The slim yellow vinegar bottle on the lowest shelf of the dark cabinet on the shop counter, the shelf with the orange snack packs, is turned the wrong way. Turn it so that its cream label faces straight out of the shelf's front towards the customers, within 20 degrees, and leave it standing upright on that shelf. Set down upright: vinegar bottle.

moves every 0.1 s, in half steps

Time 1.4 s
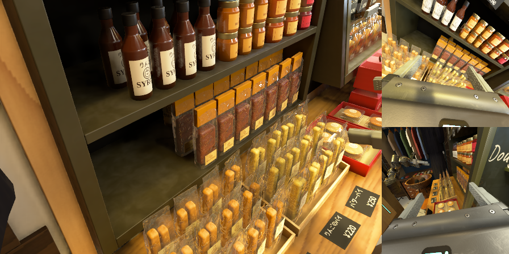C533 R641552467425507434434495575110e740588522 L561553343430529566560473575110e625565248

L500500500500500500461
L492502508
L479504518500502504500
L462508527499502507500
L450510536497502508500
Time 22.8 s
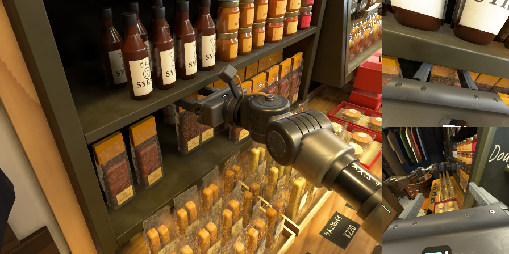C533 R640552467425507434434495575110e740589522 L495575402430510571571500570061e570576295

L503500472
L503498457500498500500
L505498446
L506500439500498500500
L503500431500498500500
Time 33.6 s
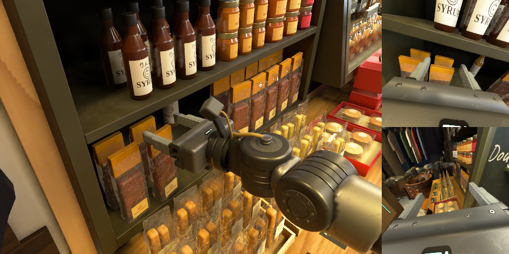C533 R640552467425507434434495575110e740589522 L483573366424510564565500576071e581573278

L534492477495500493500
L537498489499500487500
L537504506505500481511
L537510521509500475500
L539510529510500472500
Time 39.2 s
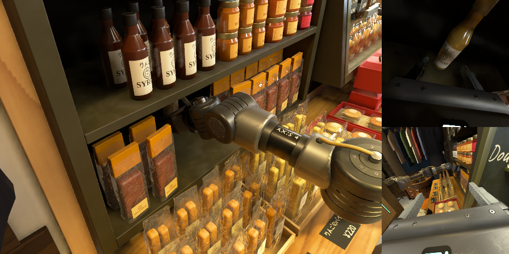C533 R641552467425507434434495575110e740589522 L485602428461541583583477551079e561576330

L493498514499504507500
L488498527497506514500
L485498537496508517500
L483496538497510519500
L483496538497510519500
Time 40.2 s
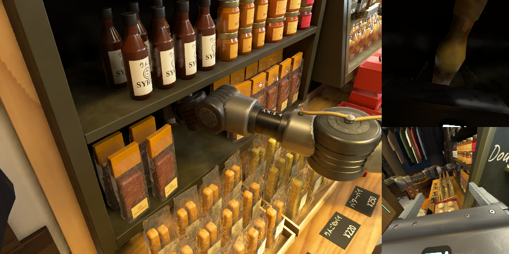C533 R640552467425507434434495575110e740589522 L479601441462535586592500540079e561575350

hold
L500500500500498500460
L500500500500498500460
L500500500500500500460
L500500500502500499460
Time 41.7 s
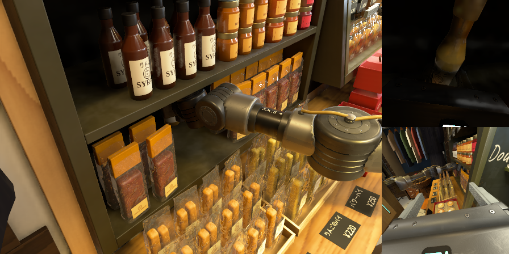C533 R640552467425507434434495575110e740589522 L479600441462535585591500541047e561574350

L497498493500494500500
L496498484500488500500
L492496475501482502500
L493494473503480501500
L491498469500476500500
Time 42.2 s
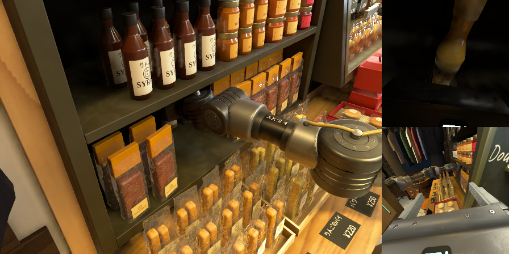C533 R640552467425507434434495575110e740589522 L477600436450535579584500554047e561576342

L489498468500474500500
L489496463500472500500
L490496461500470500500
L489496459500468500500
L488498462500468500500
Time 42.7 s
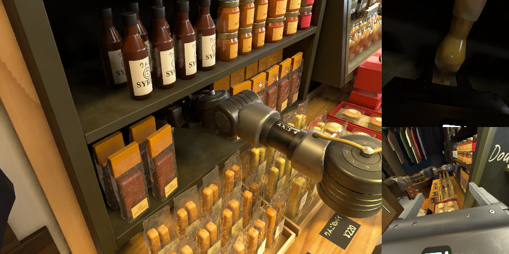C533 R640552467425507434434495575110e740589522 L474599426430535562566500575047e561577333

L488498462500468500500
L491498463501470502500
L491498463501470502500
L491498465500472500500
L493498468500476500500
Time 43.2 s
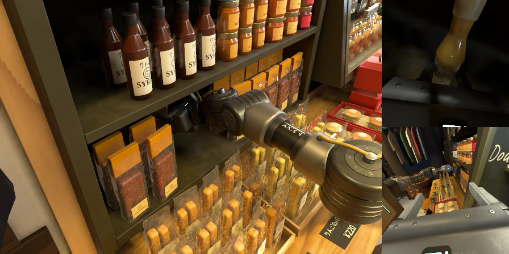C533 R640552467425507434434495575110e740589522 L471599416416535541544500590047e561578331

L495498474500478500500
L494500476500480500500
L495500483500484500500e499496509
L498504490e500494504
L500506496500496500533
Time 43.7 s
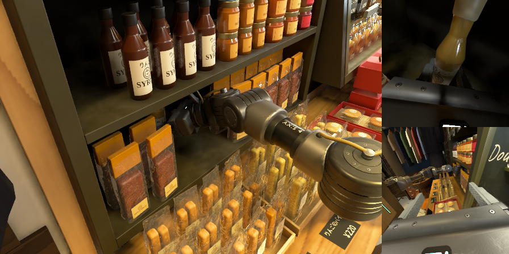C533 R640553467425507434434495575110e740589522 L470601412411535529531500595047e561578332

hold
hold
hold
hold
hold
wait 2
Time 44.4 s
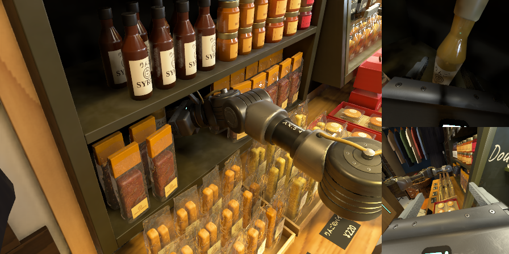C533 R641552467425507434434495575110e740589522 L470601411411535529530500595080e561578332

L506500499506498498500
L512498497513496495500
L514498496517494493500
L516498496518492492500
L517498495520492491500
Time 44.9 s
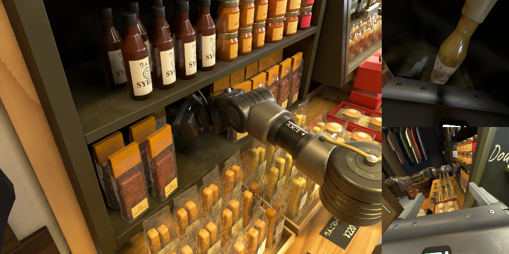C533 R641552467425507434434495575110e740589522 L473600411411536529526488596080e561579330

L518496497523492492500
L520494496524492490500
L522496495524490490500
L521492493526490489500
L522490491526490489500
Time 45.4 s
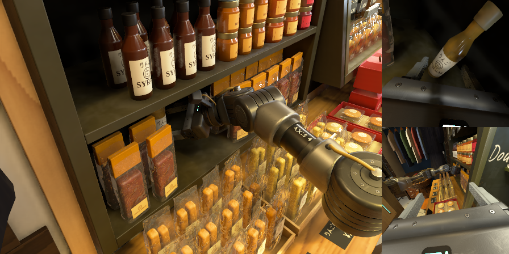C533 R641552467425507434434495575110e740589522 L478599410412537530516464592080e561581327

L523488488526490489500
L525484487528490490500
L527476482527492493500
L530468474523494499500
L532462469509502507500
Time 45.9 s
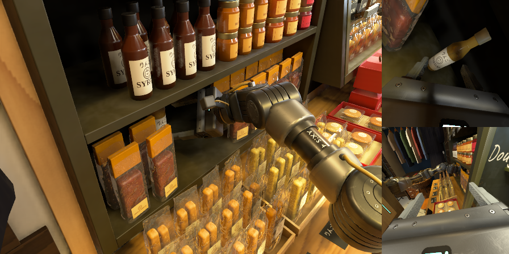C533 R640552467425507434434495575110e740589522 L485594405412535532506442581080e563582320

L530462468491508515500
L524466475477512517500
L518474481472514516500
L517476480470514515500
L521476474470512515491
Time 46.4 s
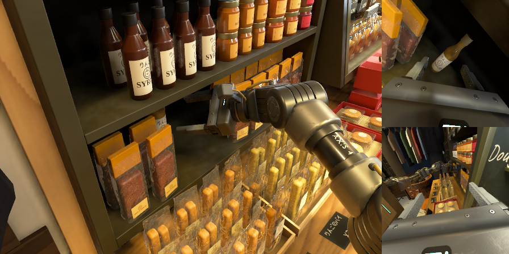C533 R640552467425507434434495575110e740589522 L492585398411529535522460589080e565579310

L526476463472512516500
L528476453474514515500
L527478445480514515500
L521482443487512514500
L510486441490514513500
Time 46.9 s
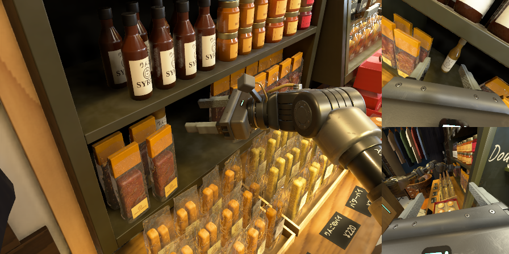C533 R641552467425507434434495575110e740589522 L499579385412524540537483592071e571575294

L497490442492516512500
L485492445494518511500
L479494450497518512500
L472494455497518512500
L472496460498518510500
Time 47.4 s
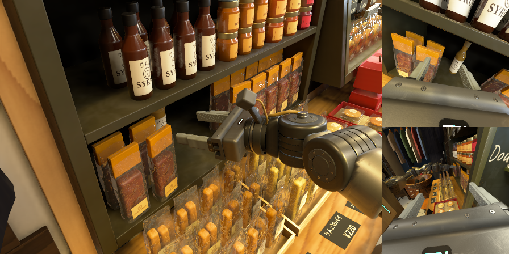C533 R641552467425507434434495575110e740589522 L495577371417517552552493585071e581573278

L472498464498518510500
L473498468498516510500
L476498473499514507500
L481498480501510506500
L488500488500506504500
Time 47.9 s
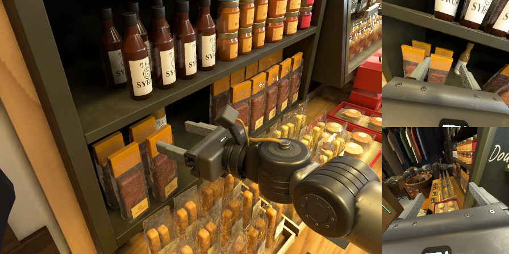C533 R641552467425507434434495575110e740589522 L488577363423512563564499577071e585571274

L494500492499504503500
hold
L499500498
hold
hold
hold
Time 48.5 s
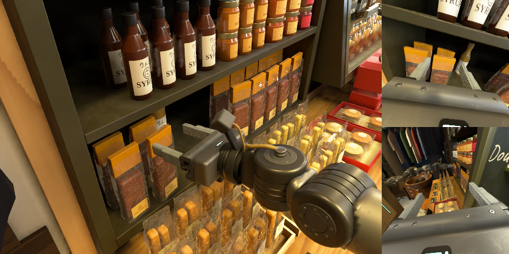C533 R641552467425507434434495575110e740589522 L487577362424512564565500576071e585571273

L492500508501500502500
L486500513
L482502514503500501500
L482502510
L487502510501500502500
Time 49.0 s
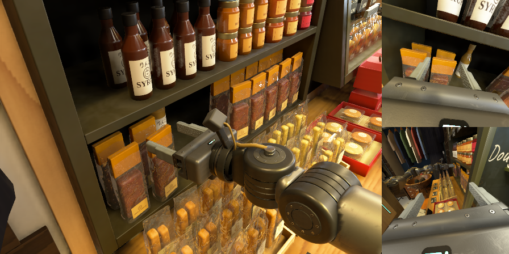C533 R640552467425507434434495575110e740589522 L483577365424510565565500576071e582573277

L488500507
L492500506501500502500
L493500505
L497500503
hold
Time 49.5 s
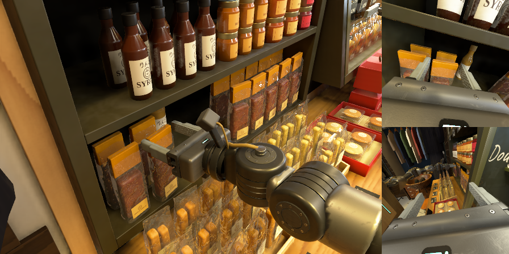C533 R640552467425507434434495575110e740589522 L481578366424509565565500576071e580574279

hold
L500500500500500500460
L500500500500500500460
L500500500500500500460
L500500500500500500490
L500496500500500500490
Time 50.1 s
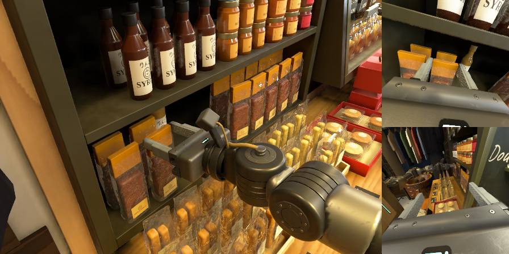C533 R641552467425507434434495575110e740589522 L481578366424509565565500576061e580574279

L502490499500500500490
L502484499
L500482500
L501488502
L500494500
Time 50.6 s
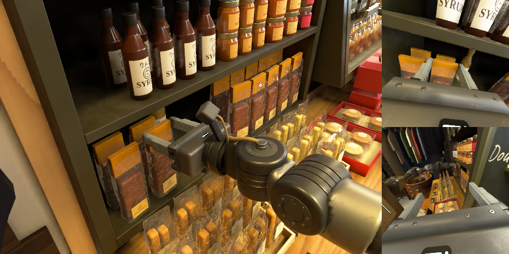C533 R641552467425507434434495575110e740589522 L481575366424509565565500576061e580574279

hold
hold
hold
L511498511
L522498521500502500500
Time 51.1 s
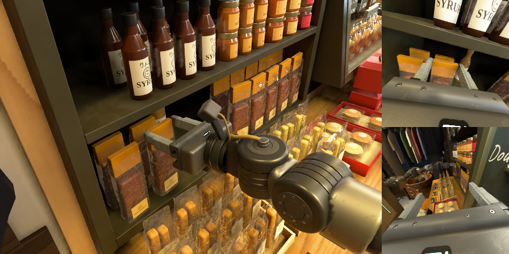C533 R640552467425507434434495575110e740589522 L483574368425509565565500576061e580574279

L532500530500504500500
L542500537500506500500
L547500545500506500500
L549500553500506500500
L543500564500508500500
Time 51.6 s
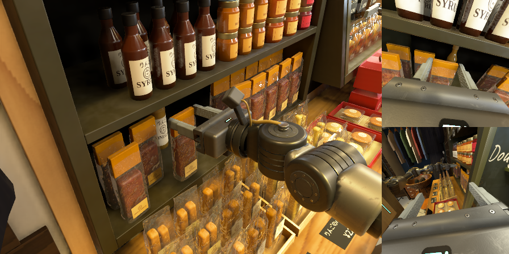C533 R641552467425507434434495575110e740589522 L494574380428509569569500572061e580574279

L536500574500510500500
L529498579500510500500e472506536
L527498578500510500500
L525498574500510500500
L522500571500508500500
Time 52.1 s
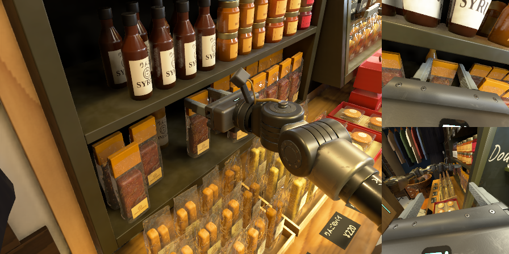C533 R641552467425507434434495575110e740589522 L501574400434509575575500566061e574576289

L513498566500506500500
L505500559500504500500
L501502549
L500504537
L499510518
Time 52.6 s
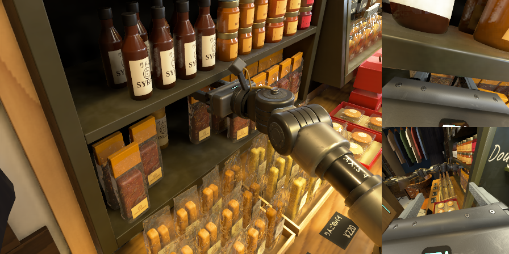C533 R640552467425507434434495575110e740589522 L502575413436509576577500564061e568579300

L500514504
L502512499500502500500
L502508499500502500510
L499504498
L500502500
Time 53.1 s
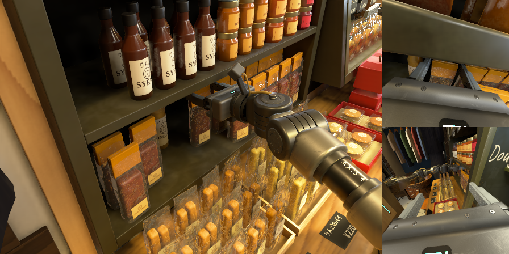C533 R641552467425507434434495575110e740589522 L502577413437509577577500564071e568580301

hold
hold
hold
L500488500
L502478499
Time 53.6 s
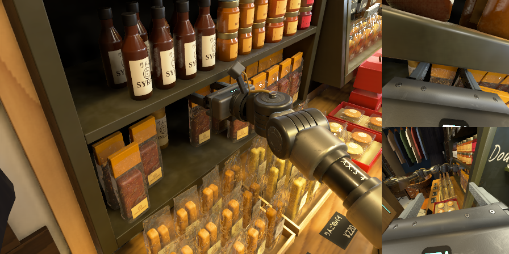C533 R640552467425507434434495575110e740589522 L502576413437509577577500564071e568580301

L506476493
L510480487
L518484477499500498500
L524488466497500497500
L525492450497498499500
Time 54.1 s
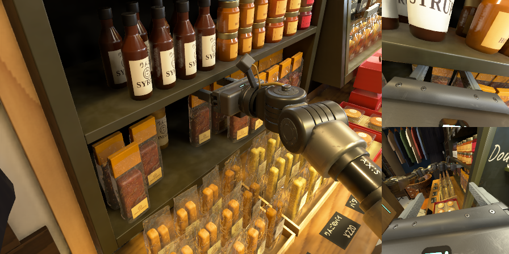C533 R640552467425507434434495575110e740589522 L507572407437511577577500564071e570577296

L519498438497496499500
L506500428497494499500
L490500421499492498500
L474502420499492498500
L463504418499492498500
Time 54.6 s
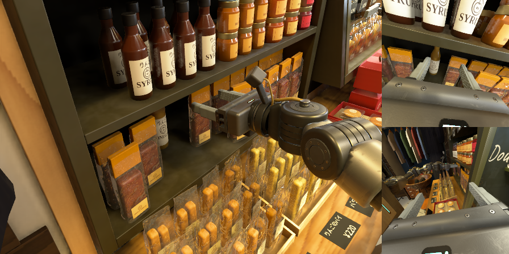C533 R641552467425507434434495575110e740589522 L505572387432513572573500569071e578573282

L458504416500492500500
L456506417500490500500
L450506419500492500500
L443508427500494500500
L439510433500494500500
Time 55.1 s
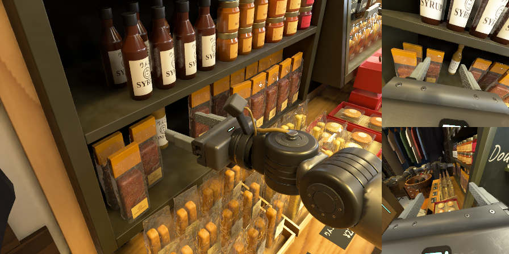C533 R641552467425507434434495575110e740589522 L491574366427513567568500574071e585571273

L438510437500494500500
L443510442500494500500
L448508448
L453508457501496502500
L458508463
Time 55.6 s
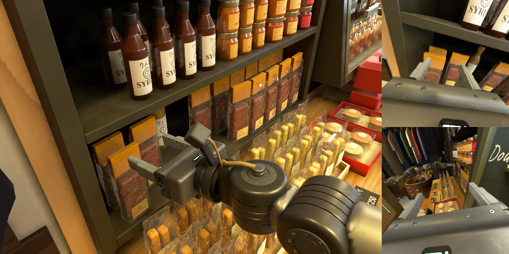C533 R641552467425507434434495575110e740589522 L477576352425512565565500576071e584571274

L466506471
L474502481
L487502490
hold
hold
L500498500
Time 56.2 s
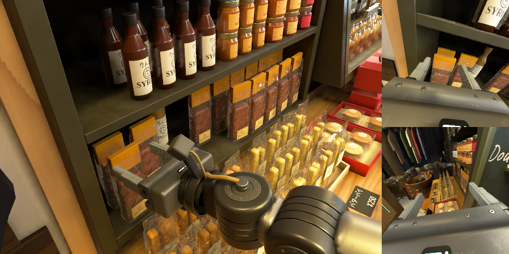C533 R641552467425507434434495575110e740589522 L472577348424512564565500576071e582572276

hold
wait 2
L493500505
L486502513
L483502516
L484502513501500502500
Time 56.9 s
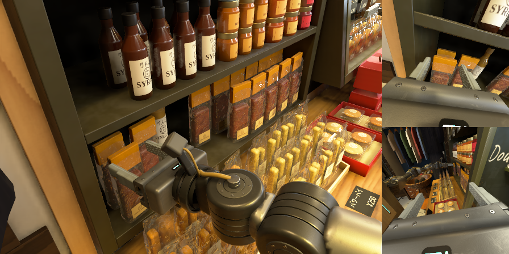C533 R640552467425507434434495575110e740589522 L470578350424512564565500576071e580574279

L487500510
L491500508
L492500508
L493500505501500502500
hold
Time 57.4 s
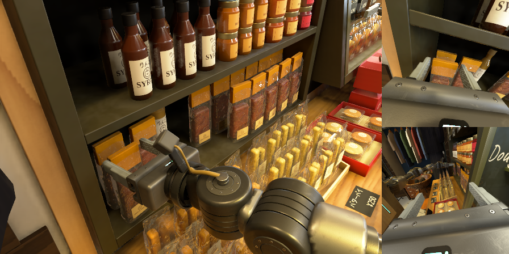C533 R641552467425507434434495575110e740589522 L467578352424511564565500576071e578575282

L498500501
hold
L500500500500500500460
L500500500500500500460
L500500500500500500460
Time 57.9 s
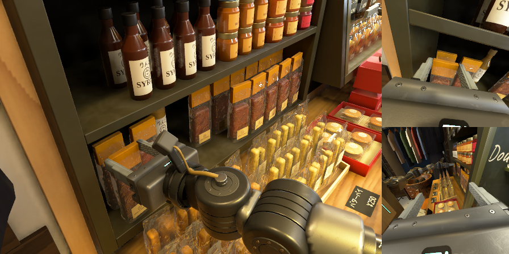C533 R641552467425507434434495575110e740589522 L467578352424510564565500576061e578575283

L500500500500500500490
L500496500500500500490
L502488499500500500490
L502484499
L500484500
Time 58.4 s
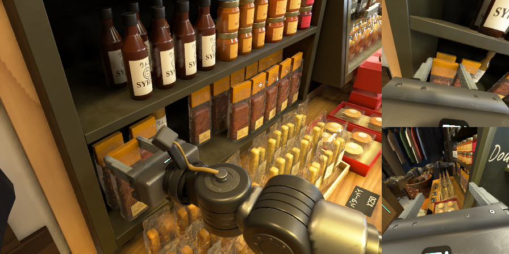C533 R641552467425507434434495575110e740589522 L467576352424511564565500576061e578575283

L501488502
L500494500
hold
hold
hold
L511498511
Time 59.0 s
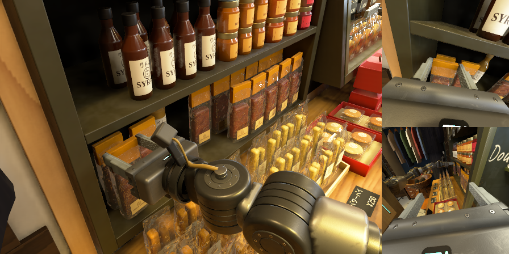C533 R641552467425507434434495575110e740589522 L467575352424510564565500576061e577575283

L525498522
L538500534500502500500
L546500541
L553500549500502500500
L561498557500504500500
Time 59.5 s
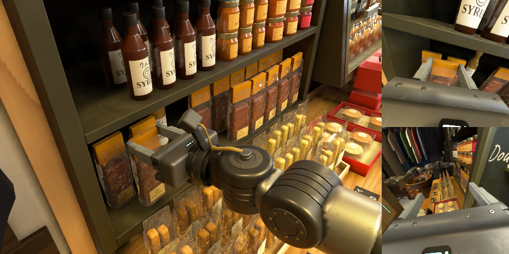C533 R640552467425507434434495575110e740589522 L477575362425511565565500576061e580574279

L563500562
L563500567500504500500
L558500571500506500500
L551498574500508500500
L526498576500508500500
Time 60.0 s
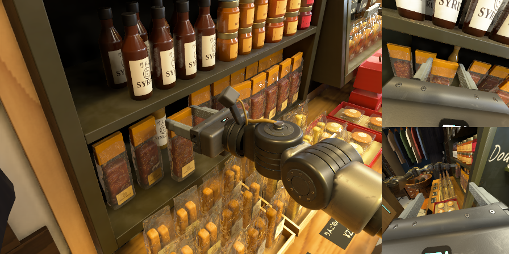C533 R641552467425507434434495575110e740589522 L492575380428511568569500573061e579574281

L503498577500506500500
L484502570500504500500
L477502558
L478500544
L481502532
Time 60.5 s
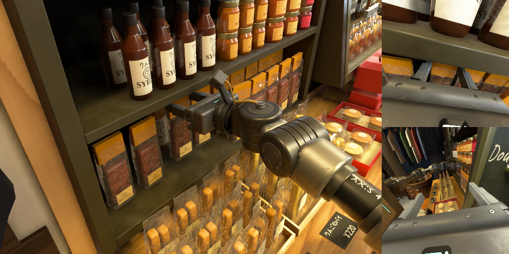C533 R640552467425507434434495575110e740589522 L489575397430511571571500570061e571579295

L487508516
L495512504
L500512500
L502510499500500500510
L502506499
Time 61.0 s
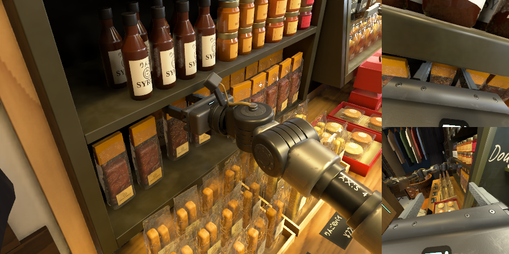C533 R641552467425507434434495575110e740589522 L487578399430511571571500570061e570581297

hold
hold
hold
hold
L500490500e498488501
L502478499
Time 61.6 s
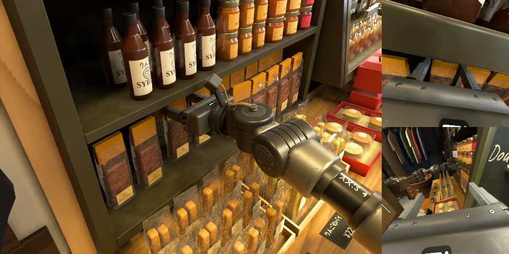C533 R640552467425507434434495575110e740589522 L487577399430511571571500570071e570580297

L506472493
L513478486499500498500
L526486469498500496500
L532492454497500497500
L516498436497498499500
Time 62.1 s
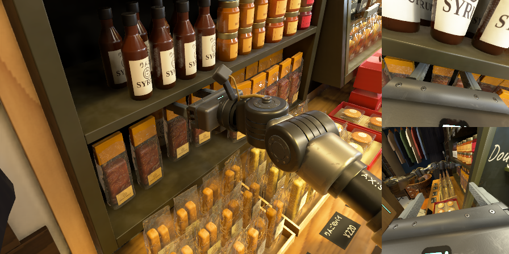C533 R640552467425507434434495575110e740589522 L492572393430513570571500571071e573577291

L493506427499496498500
L471512427499494498500
L458516433499492498500
L449516446500492500500
L446516460498494501500
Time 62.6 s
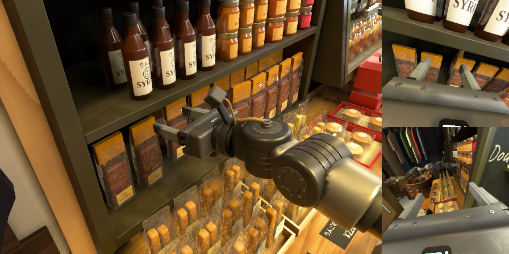C533 R641552467425507434434495575110e740589522 L485575375426514566566500575071e578575282

L453512477
L464508487500496500500
L482502493
hold
hold
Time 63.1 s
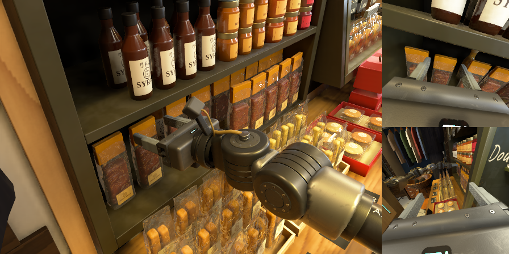C533 R641552467425507434434495575110e740589522 L477577371424514564565500576071e576576285

hold
hold
L492502508
L486502513
L485502515
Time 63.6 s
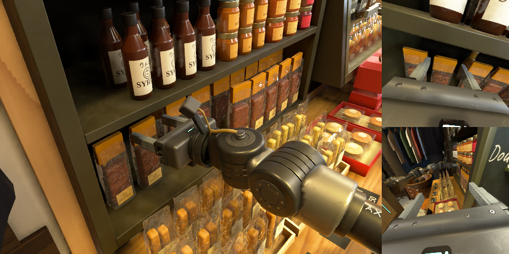C533 R641552467425507434434495575110e740589522 L475577373424514564565500576071e575577287

L486502513501500502500
L488500512
L489500509503500501500
L491500508
L493502505
